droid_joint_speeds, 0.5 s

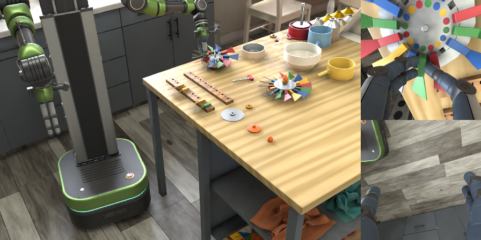R joints -4 55 20 3 -115 5, 659 -171 1046, 0 0 -100, 100 0 0, 126, tips 0 -75 146, 12 74 147, -12 74 147. L joints 95 6 73 36 -89 69, 106 620 879, -5 5 -100, 98 -19 -6, 8, tips 0 13 145, 12 -11 146, -12 -11 147. Torso joints 837. Base. Camera 1911 -129 1810, -78 26 -56, 35 93 -6

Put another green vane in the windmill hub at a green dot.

[0.00, 0.00, -0.01, 0.00, 0.00, 0.00, 0.00, 0.000, 0.000, 0.000, 0.000, 0.000, 0.000, 0.000, 0.000, 0.000, -0.01, -0.01, 0.04, 0.00, -0.02, 0.02, 0.85, 0.000, 0.023, 0.003, 0.000, -0.021, 0.003, 0.000, -0.022, 0.004, 0.000, 0.000, 0.000, 0.000]
